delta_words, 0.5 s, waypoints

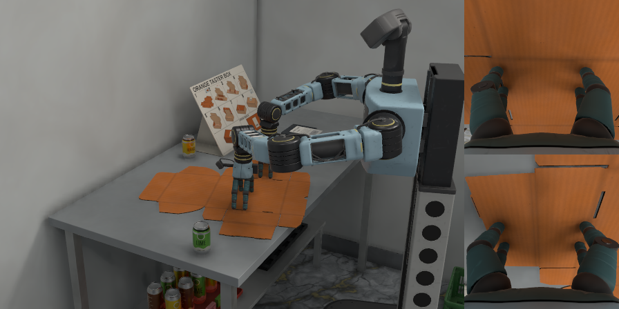R 130 909 2051, -1 100 0, -20 0 -98, 112, tips 19 -64 130, 19 64 129, -19 65 130, -19 -64 130. L 33 907 1807, 0 100 0, 19 0 98, 112, tips 19 66 131, 19 -66 131, -19 -66 131, -19 66 131. Base. Camera 922, 0 38 92, 100 0 0

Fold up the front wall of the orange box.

R right 1 up 26 away 1 cw 1 close 50t500528488i500475492m500475492r500525493 L left 3 down 6 near 1 tipaway 0t500498501i500500500m500500500r500496501 B500500500
